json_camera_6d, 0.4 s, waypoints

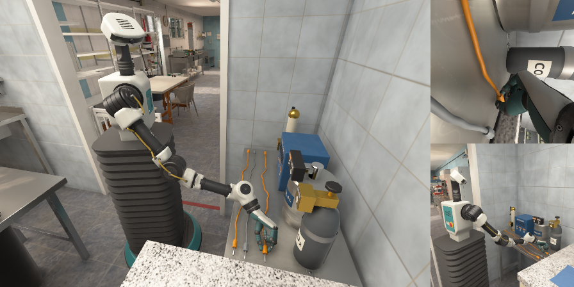R 188 393 722, -15 95 -27, 97 10 -20, 3, tips 15 34 124, 16 61 125, 6 44 72, -10 40 64, -22 39 58. Base. Camera 711, -1 -87 -49
{"arm": {"position": [0.188, 0.393, 0.722], "rotation": [0.162, 0.295, 0.942, 0.975, 0.100, -0.199], "gripper": 0.003, "thumb": [0.015, 0.034, 0.124], "index": [0.016, 0.061, 0.125], "middle": [0.006, 0.044, 0.072], "ring": [-0.010, 0.040, 0.064], "little": [-0.022, 0.039, 0.058]}, "base": [0.000, 0.000, 0.000]}

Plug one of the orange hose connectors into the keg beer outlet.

{"arm": {"position": [0.189, 0.389, 0.719], "rotation": [0.162, 0.295, 0.942, 0.975, 0.100, -0.199], "gripper": 0.000, "thumb": [0.019, 0.065, 0.110], "index": [0.021, 0.030, 0.110], "middle": [0.006, 0.044, 0.068], "ring": [-0.010, 0.040, 0.060], "little": [-0.021, 0.040, 0.055]}, "base": [0.000, 0.000, 0.000]}
